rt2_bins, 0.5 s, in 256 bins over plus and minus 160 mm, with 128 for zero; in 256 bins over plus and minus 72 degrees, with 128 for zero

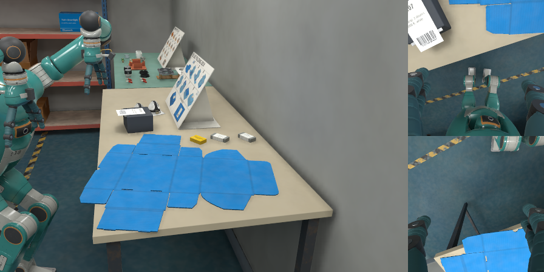R 380 -325 176, 0 0 -100, 0 100 0, 126, tips 0 -75 146, 12 74 147, -12 74 147. L 435 58 222, 0 0 -100, 0 -100 0, 126, tips 0 75 145, 12 -74 147, -12 -74 147. Base. Camera 1022 -1243 591, -12 92 -38, 99 14 3

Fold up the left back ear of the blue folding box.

0 128 128 128 128 128 128 0 128 128 128 128 128 128 128 128 128 128 128 128 128 128 128 0 128 128 128 128 128 128 128 128 128 163 83 131
